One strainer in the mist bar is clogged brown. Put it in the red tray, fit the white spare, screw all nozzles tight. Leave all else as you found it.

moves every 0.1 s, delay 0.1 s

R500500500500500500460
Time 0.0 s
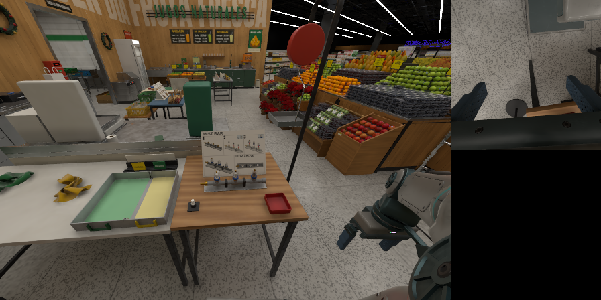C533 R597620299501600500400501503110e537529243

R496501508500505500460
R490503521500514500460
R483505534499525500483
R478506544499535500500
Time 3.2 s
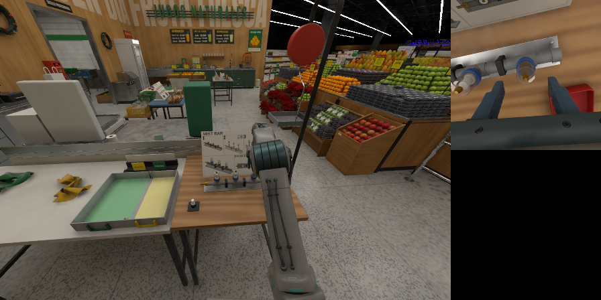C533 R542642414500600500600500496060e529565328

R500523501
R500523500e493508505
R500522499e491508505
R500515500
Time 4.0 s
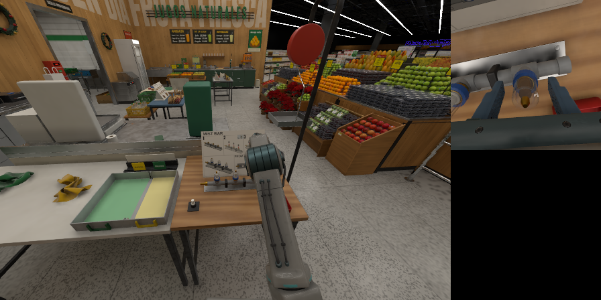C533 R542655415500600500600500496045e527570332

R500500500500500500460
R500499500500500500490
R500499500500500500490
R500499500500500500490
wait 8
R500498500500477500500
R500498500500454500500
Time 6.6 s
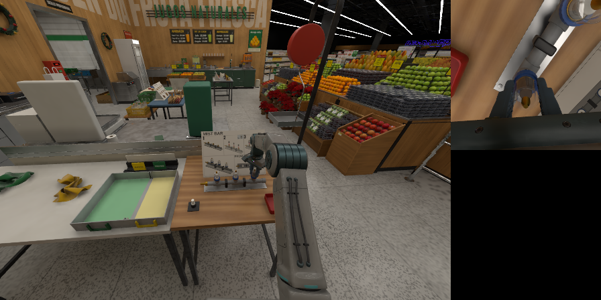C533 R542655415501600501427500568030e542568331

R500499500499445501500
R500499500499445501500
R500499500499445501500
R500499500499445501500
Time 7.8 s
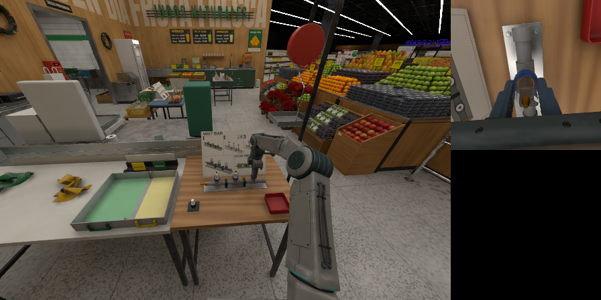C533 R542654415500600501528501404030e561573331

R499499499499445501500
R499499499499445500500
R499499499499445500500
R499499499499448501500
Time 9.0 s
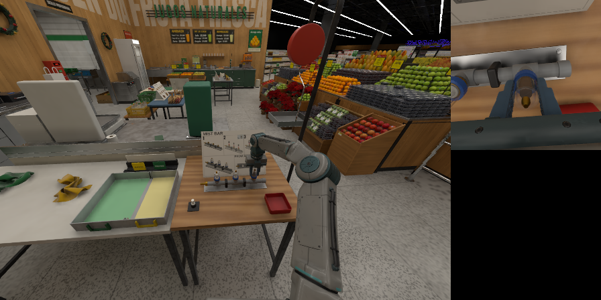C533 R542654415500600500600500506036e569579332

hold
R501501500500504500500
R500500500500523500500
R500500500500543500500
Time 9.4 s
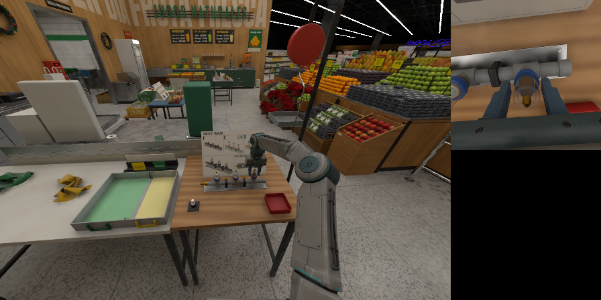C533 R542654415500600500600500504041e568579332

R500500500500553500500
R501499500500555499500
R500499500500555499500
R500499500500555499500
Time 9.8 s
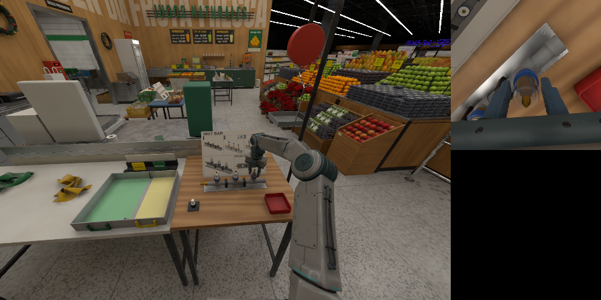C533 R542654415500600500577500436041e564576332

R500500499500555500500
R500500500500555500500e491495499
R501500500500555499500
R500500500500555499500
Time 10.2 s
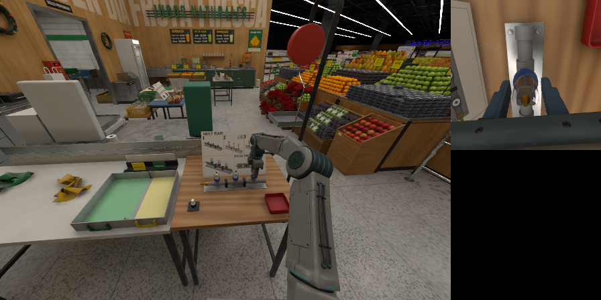C533 R542654415500600500493500400041e558572332

R500499500500555500500
R500500500500555500500
R500500500500555500500
R500500500500554500500
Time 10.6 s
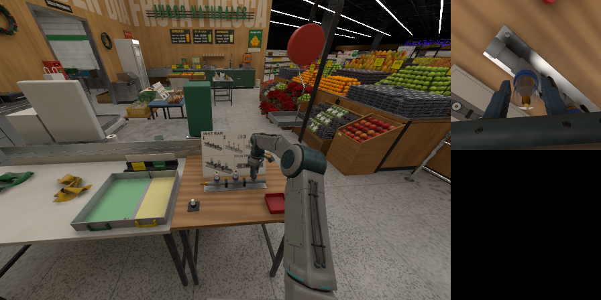C533 R542654415500600500428500430041e553570331

R500499499499554499500
R500500500499555499500
R500500500500555500500e491498500
R501500500500555500500
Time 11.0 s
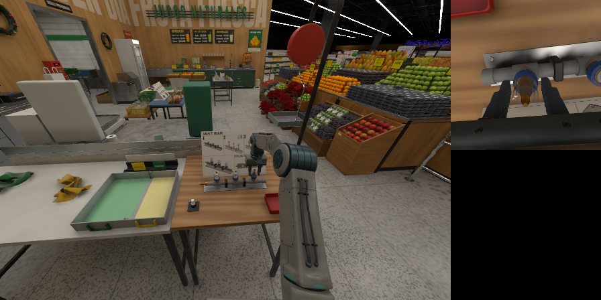C533 R542654415500600500400500506041e547569331

R501500500500555500500
R499500500500555499500
R500499500500555499500
R500499500500555499500
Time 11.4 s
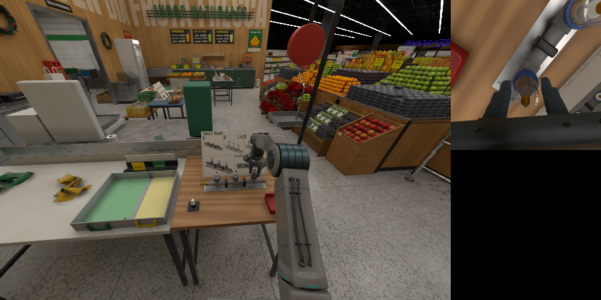C533 R542654415500600500446500584041e541568332

R500500500500554500500
R500500500500554500500
R501500500500555499500
R500500500500555499500
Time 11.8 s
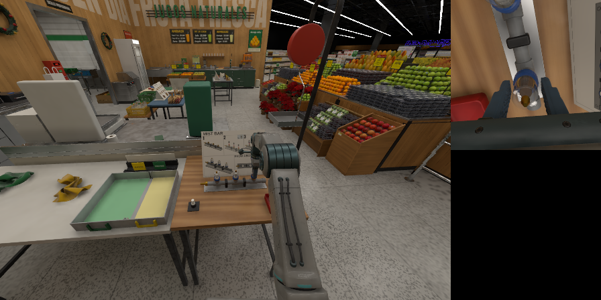C533 R542654415500600500526500597041e535568332

R499500500500555499500
R500500500500555500500
R500500500500555500500e491501500
R500500499500551499500
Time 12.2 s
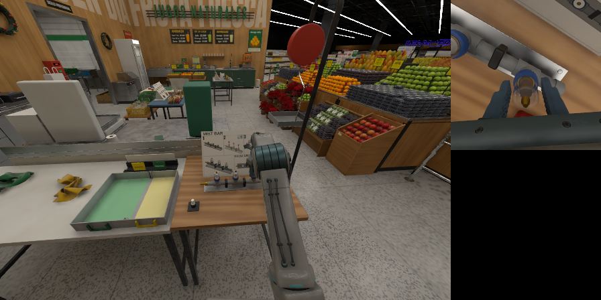C533 R542654415500600500584500555041e530569332

R500500500500534499500
R500500500500515500500
R501500500500505500500
hold
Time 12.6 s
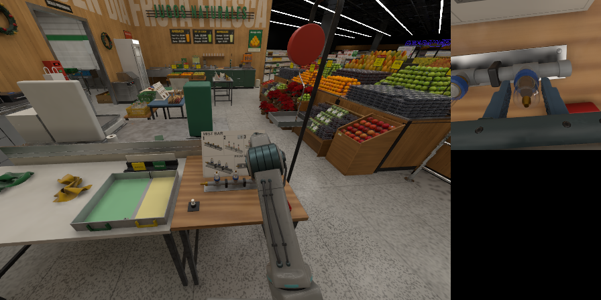C533 R542654415500600500600500505041e528570332

hold
R500500500500499500460
hold
hold
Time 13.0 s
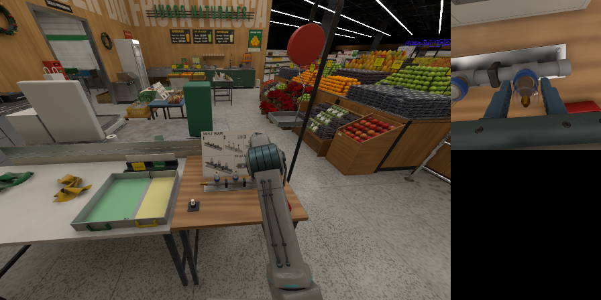C533 R542654415500600500600500504030e527570332

hold
R500500500500496500500
R500500500500477500500
R500500500500457501500
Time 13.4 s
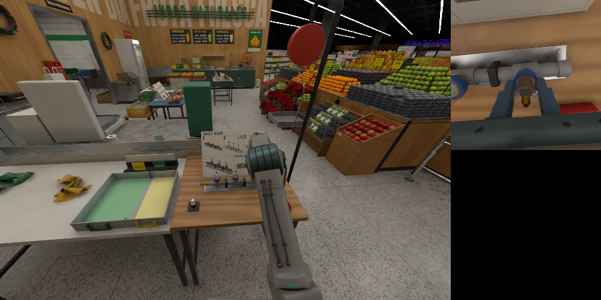C533 R542654415500600500599500511030e527570332

R500500500500447501500
R500500500500445501500
R500500500500445501500
R500500500500445501500
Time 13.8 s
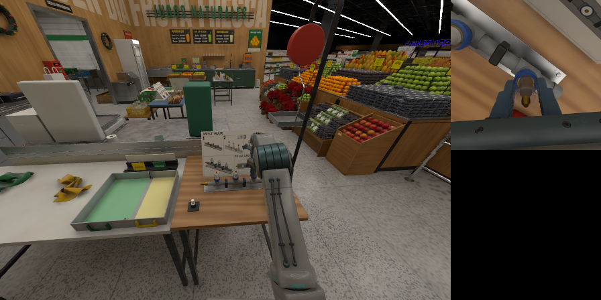C533 R542654415501600500562500579030e532568332

R500500500500445501500
R500500500499445501500
R500500500499445501500
R500500500499445501500
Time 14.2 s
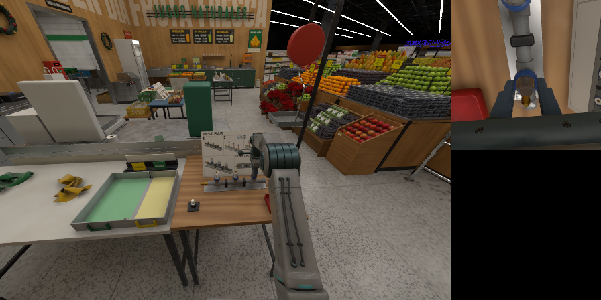C533 R542654415501600501473500596030e539567331

R500500500499445501500
R500500500499445501500e518503501
R500500500499445501500
R500500500499445501500
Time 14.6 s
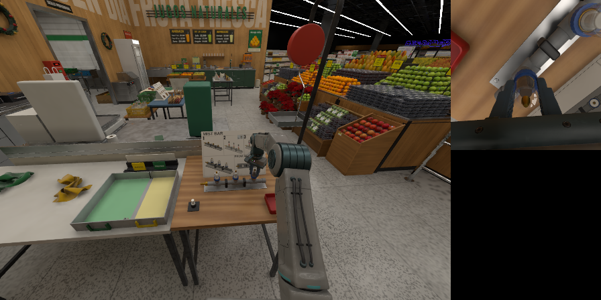C533 R542654415501600501416500554030e544567331

R500500500499445501500
R500500500499445501500
R500500500499446500500
R500500500499446500500
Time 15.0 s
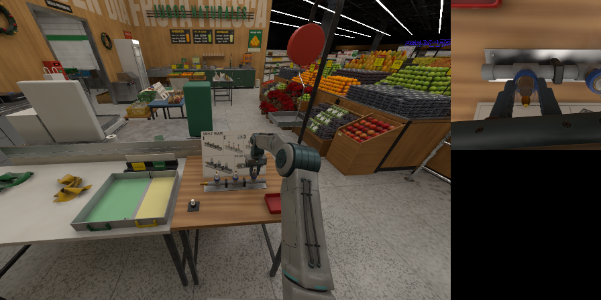C533 R542654415500600501407501464030e551569331

R500500500499445500500
R500500500499445500500
R500500500499445500500
R500500500499445500500
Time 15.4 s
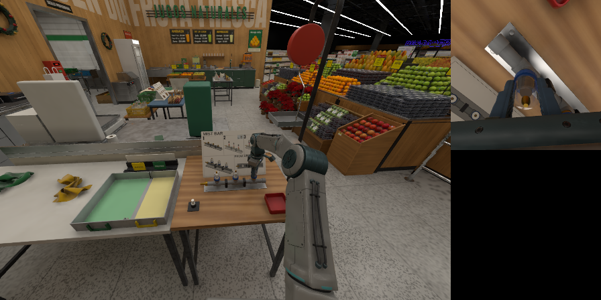C533 R542654415500600501454501411030e555570331

R500500500499445500500
R500500500499445500500e514510502
R500500500499445500500
R500500500499445500500
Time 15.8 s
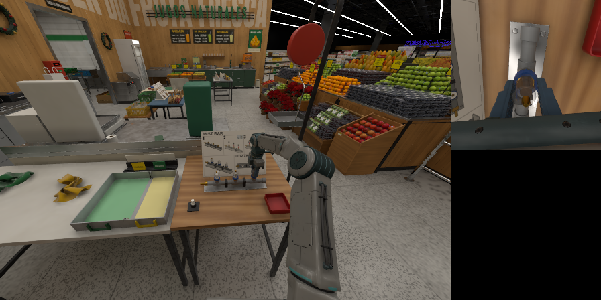C533 R542654415500600501535501406030e561573331

R500500500499445500500
R500500500499445500500
R500500500499445500500
R500500500499447500500
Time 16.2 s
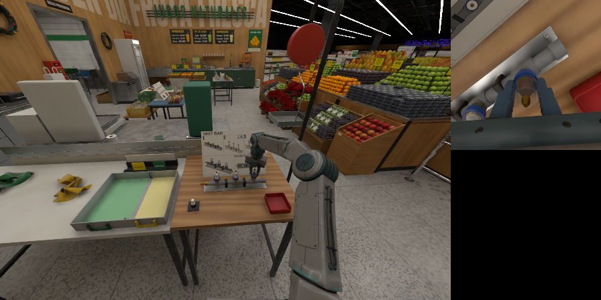C533 R542654415500600500596500473030e566577332

R500500500500460500500
R500500500500476500500
R500500500499489500500
hold
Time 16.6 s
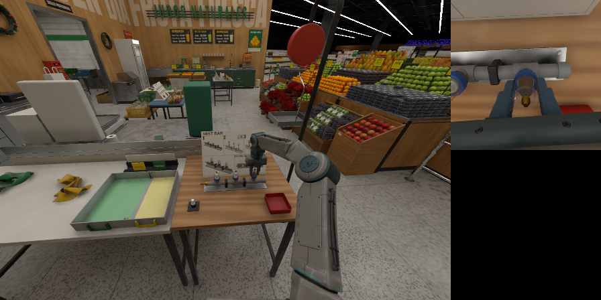C533 R542653415500600500599500514030e568578332

hold
R500500500500500500514
R500500500500500500511
R500500499499504500500
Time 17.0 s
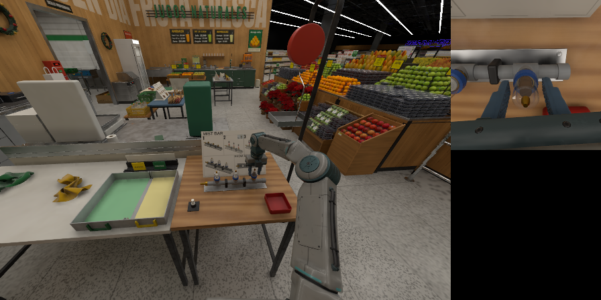C533 R542653415500600501599500515043e568579332

R500500499499524500500e498499501
R500500500500544500500
R500500500500553500500
R500500500500555499500
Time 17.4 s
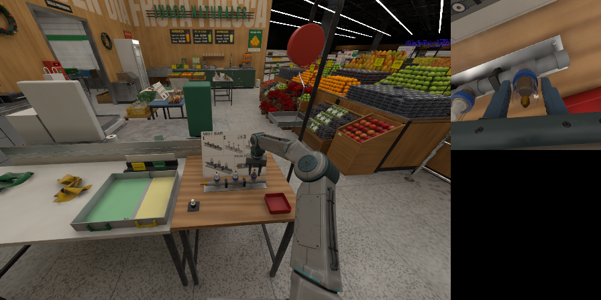C533 R542654415500600500596500471041e567578332

R500500500500555499500
R500499500500555500500
R500499499500555500500
R500500500500555499500e490495499
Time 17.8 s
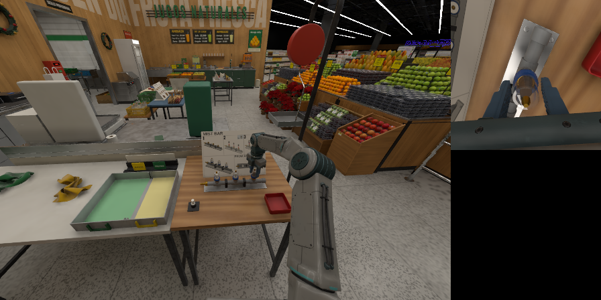C533 R542654415500600500542500409041e562574332

R499500500500555499500
R500500500500555500500
R500499500500555500500
R500500500499555500500
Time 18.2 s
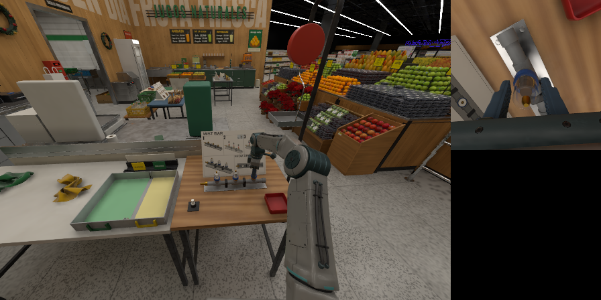C533 R542653415500600501461501408041e557571331

R500500500499554499500
R500500500500554499500
R500499500500555499500
R500500500500555500500
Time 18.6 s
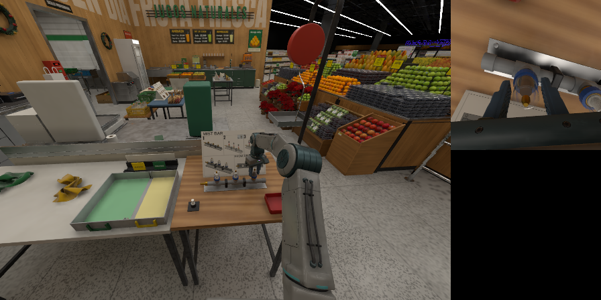C533 R542654415500600500406500467041e551569331

R500500500500555500500
R500500499500555499500e490497500
R500500500500555499500
R501500500500555500500
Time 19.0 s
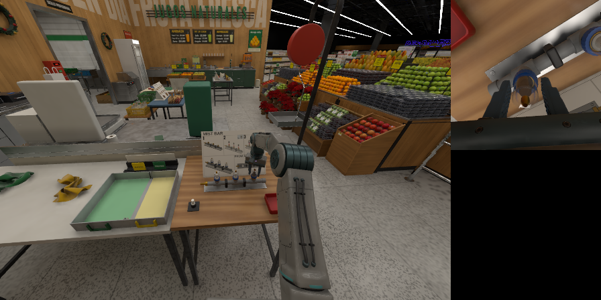C533 R542654415500600500412500548041e546568331

R500500500500555500500
R500499500500554499500
R500500500500554499500
R500500500500555500500
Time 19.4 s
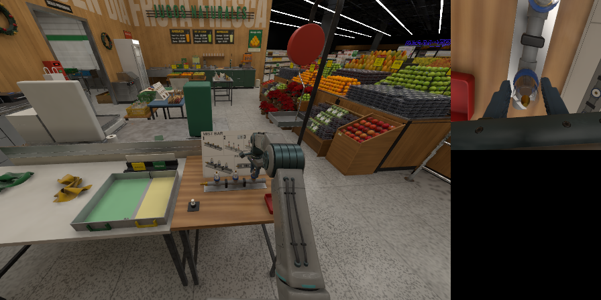C533 R542654415500600500476500597041e540568331

R500500500500555500500
R500500500500555499500
R500500500500555499500
R500500500500555499500
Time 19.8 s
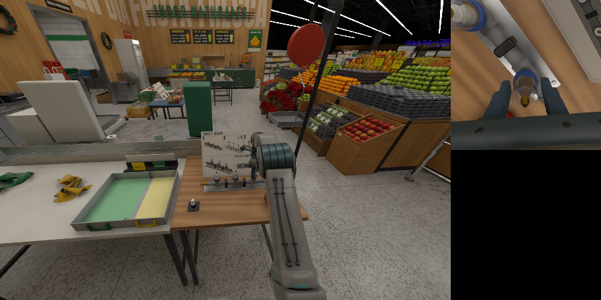C533 R542654415500600500556500583041e534568332

R500500500500555499500
R500500500500552500500
R500500499500539500500
R500500500500523500500
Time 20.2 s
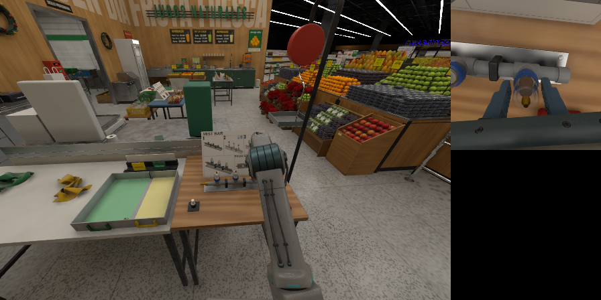C533 R542654415500600500599500514041e527569332

R500500500500511500500
hold
hold
R500499500500499499460
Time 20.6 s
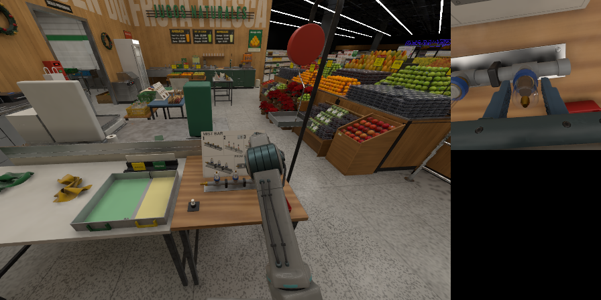C533 R542654415499600500600501504041e527570332

hold
hold
R500500500
R500500500500496500500e505499499
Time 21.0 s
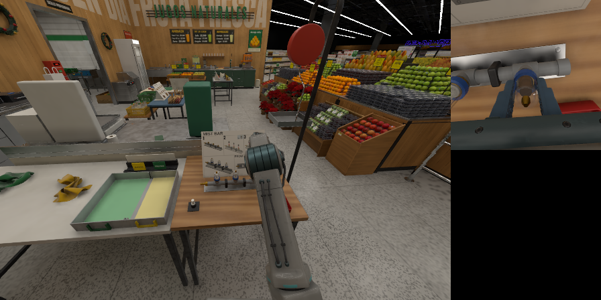C533 R542654415500600500600500504030e527570332

R500500500500477501500
R500500500500456501500
R500500500500447501500
R500500500500446501500
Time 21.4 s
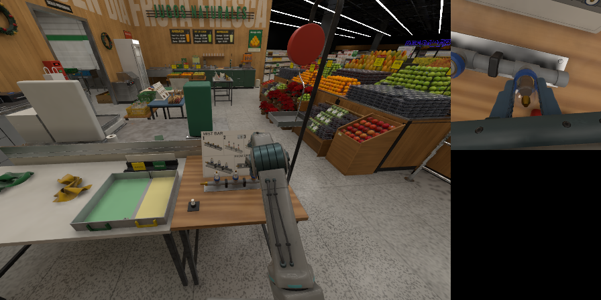C533 R542654415501600500583500556030e531568332

R500500500500445501500
R500499500500445501500
R500499500499445501500
R500499500499445501500
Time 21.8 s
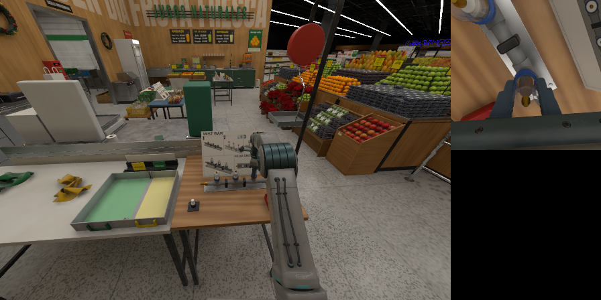C533 R542653415501600500525499597030e535567331

R500499500499445501500
R500499500499445501500
R500499500499445501500
R500499500499445501500
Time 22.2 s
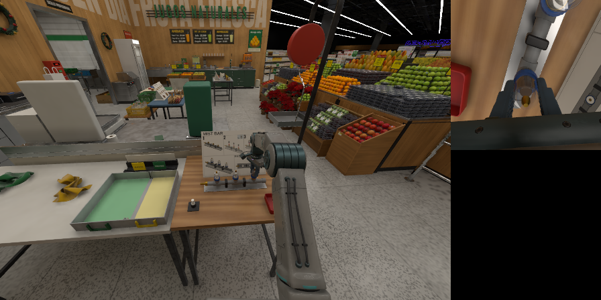C533 R542653415501600501445500583030e540567331

R500499500499445501500
R500499500499445501500
R500499500499445500500e516505502
R500499500499445500500
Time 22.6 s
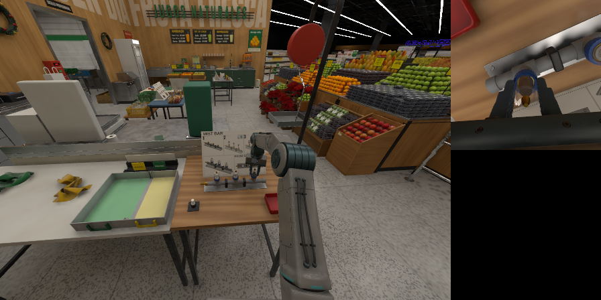C533 R542653415500600501400500504030e548568331

R500499500499445500500
R500499500499445500500
R500498500499445500500
R500498500499446500500
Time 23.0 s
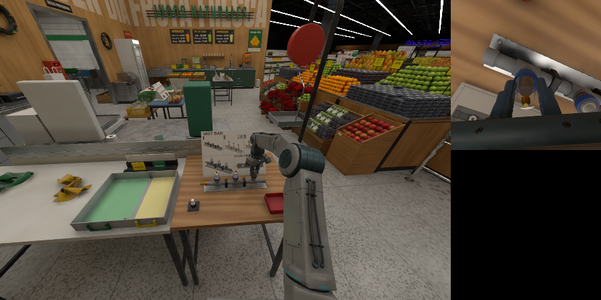C533 R542653415500600501430501429030e554570331

R500498500499445501500
R500498500499445501500
R500498500499445501500
R500498500499445501500
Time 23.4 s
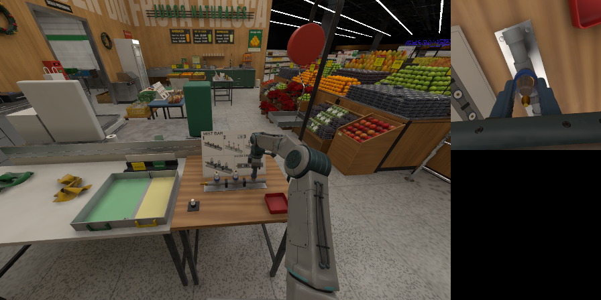C533 R542653415500600501505501400030e559572331

R500498500499445501500
R500498500499445501500e514509502
R500498500499445501500
R500498500499445501500
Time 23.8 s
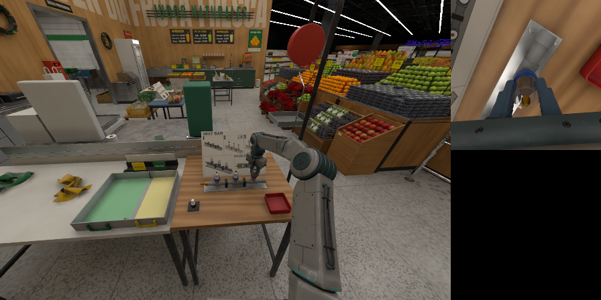C533 R542653415500600500571500429030e563574331

R500497500500445501500
R500497500500448501500
R500497500500461501500
R500499499500476500500
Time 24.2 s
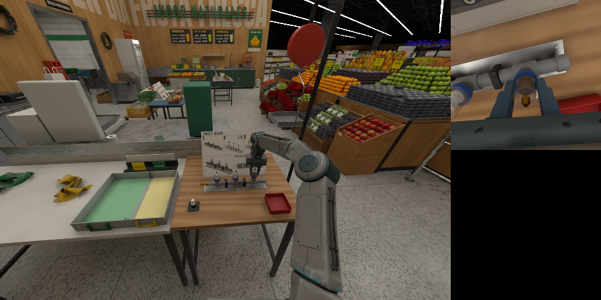C533 R542652415500600500600500505030e568578332

R499501499499489500500
hold
R500500500500500500500
hold
R500498500
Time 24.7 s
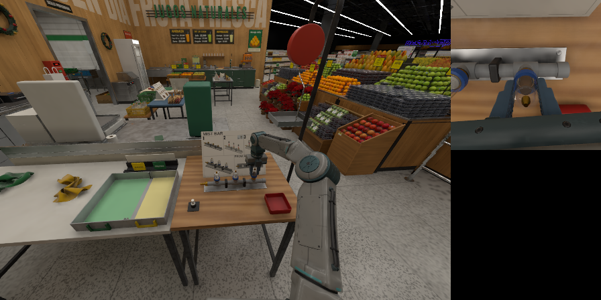C533 R542653415500600500599500515030e568579332

R500488500
R499477499
R498470495e499489493
R496470489e502486490
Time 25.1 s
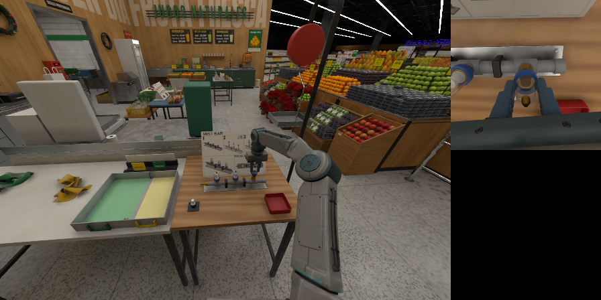C533 R542646414500600500599500515030e568577331

R493479478
R489490466
R486503460
R486514461
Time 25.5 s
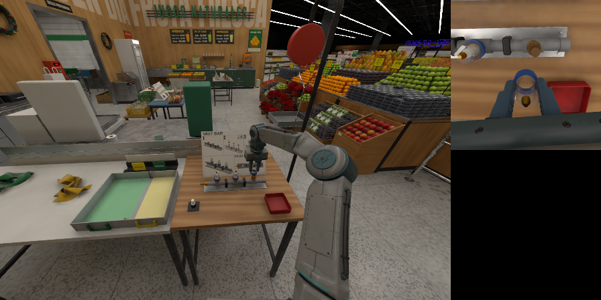C533 R538639403500600501599500515030e570567324

R490530471
R494542481
R497550491
R499550497
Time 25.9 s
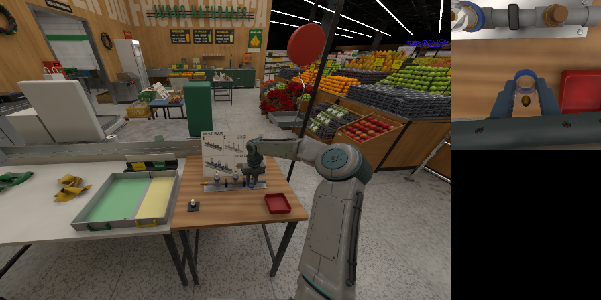C533 R534656392500600500599500515030e573565320

R499542499
R500530500
R500518499
R500510499
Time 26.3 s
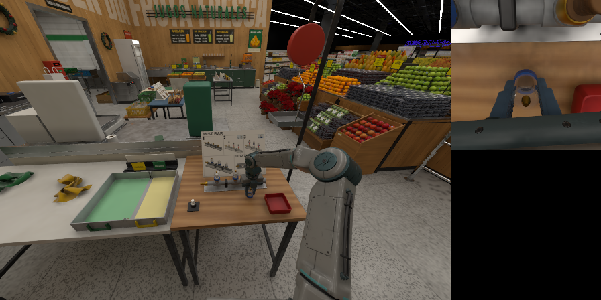C533 R534670391500600500599500515030e573570324

R500504500
hold
hold
R500501500500500500516
hold
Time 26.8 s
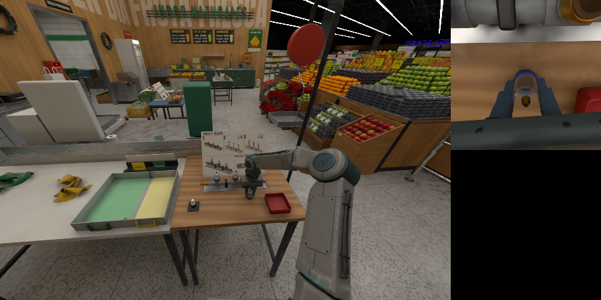C533 R534671391500600500599500515030e573571325

hold
hold
R500493500
R500481501
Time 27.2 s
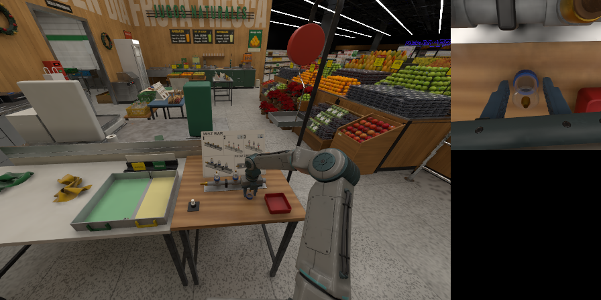C533 R534672391500600500599500515046e573571325

R500467501
R500456500
R502452503e500485487
R504453511
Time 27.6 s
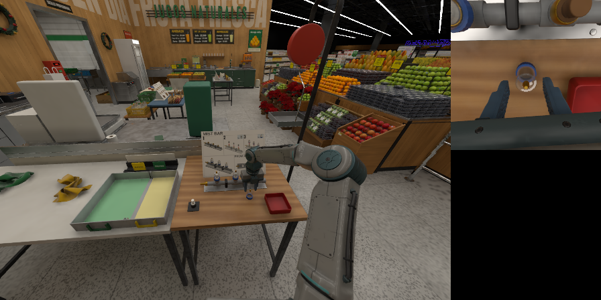C533 R534659391500600500599500515046e572565321

R507464521
R511477531
R513490536
R513500537
